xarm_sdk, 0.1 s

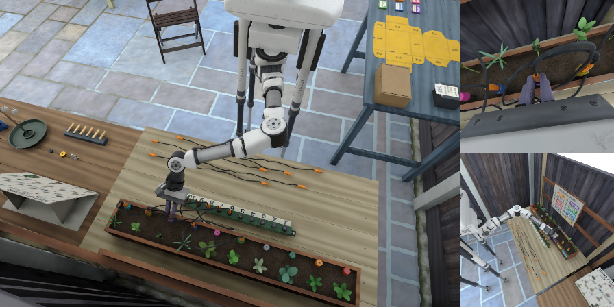R 920 -219 153, 67 -2 -74, -1 -100 1, 12. Base. Camera 1146 114 1151, -48 -16 -86, -29 96 -2
arm.set_servo_cartesian([920.2, -219.3, 152.8, 179.3, -42.2, -0.4])
arm.set_gripper_position(94)
base.move(0.0, 0.0, 0.0)

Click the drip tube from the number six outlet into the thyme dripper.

arm.set_servo_cartesian([920.2, -219.2, 152.9, 179.3, -42.2, -0.3])
arm.set_gripper_position(202)
base.move(0.1, 0.1, 0.0)
